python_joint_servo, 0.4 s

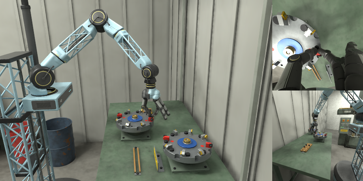R joints -27 47 -40 103 42 44 -14, 732 -28 1002, 2 -1 -100, 93 -36 2, 0, tips 0 -12 176, 30 103 173, 0 10 179, -30 98 176. Torso joints 625. Base. Camera 631 -1371 1595, 0 95 -31, 100 -1 -3
arm.servo_j([-0.466, 0.827, -0.697, 1.793, 0.728, 0.775, -0.240])
arm.gripper.move(0.000)
arm.move_thumb(0.000, -0.012, 0.176)
arm.move_index(0.030, 0.103, 0.173)
arm.move_middle(0.000, 0.010, 0.179)
arm.move_ring(-0.030, 0.098, 0.176)
torso.move(0.625)
base.move(0.000, 0.000, 0.000)

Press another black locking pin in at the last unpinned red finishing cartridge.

arm.servo_j([-0.461, 0.845, -0.689, 1.792, 0.745, 0.763, -0.251])
arm.move_thumb(0.000, 0.005, 0.167)
arm.move_index(0.030, 0.108, 0.169)
arm.move_middle(0.000, -0.018, 0.163)
